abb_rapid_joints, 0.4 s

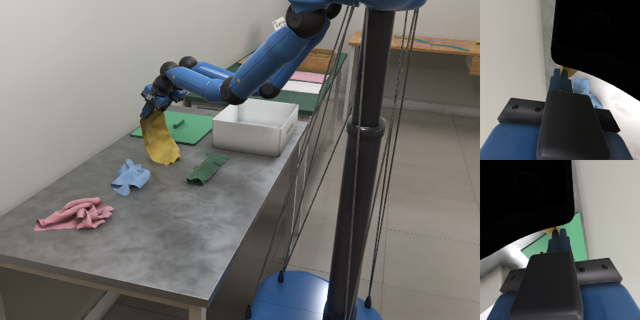R joints -8 25 82 -10 -75 -73, 695 -172 986, 53 -10 -84, 83 -15 54, 3. L joints -25 38 59 -9 -66 -74, 718 -52 986, 53 -10 -84, -83 16 -54, 3. Torso joints 767. Base. Camera -151 1707 1612, 24 -89 -38, -96 -28 4
T_ROB_R: MoveAbsJ [-7.6,24.7,82.2,-10.0,-75.5,-72.5], vmax, fine, tool0;
T_ROB_R: g_MoveTo 3.1;
T_ROB_L: MoveAbsJ [-25.2,38.4,59.1,-8.5,-65.7,-74.3], vmax, fine, tool0;
T_ROB_L: g_MoveTo 2.7;
Set_torso [766.6];
Set_base [0.0,0.0,0.0];

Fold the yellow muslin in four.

T_ROB_R: MoveAbsJ [-8.3,23.4,92.3,-10.2,-83.8,-73.3], vmax, fine, tool0;
T_ROB_R: g_MoveTo 5.9;
T_ROB_L: MoveAbsJ [-25.8,35.3,72.3,-8.5,-75.3,-75.3], vmax, fine, tool0;
T_ROB_L: g_MoveTo 0.0;
Set_base [0.0,-0.1,0.0];
